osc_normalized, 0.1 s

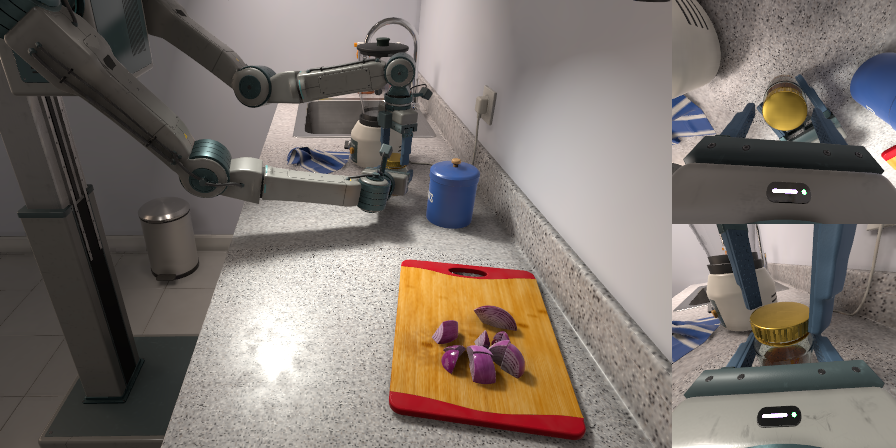R 754 54 52, 37 92 -14, 93 -38 0, 73. L 749 46 104, 0 0 -100, 43 -90 0, 82. Camera 576 -1075 529, 2 87 -49, 100 -2 0

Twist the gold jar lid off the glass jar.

[0.000, 0.000, 0.000, 0.000, 0.000, 0.000, -0.14, 0.002, -0.001, -0.005, 0.000, 0.000, 0.000, -0.49]
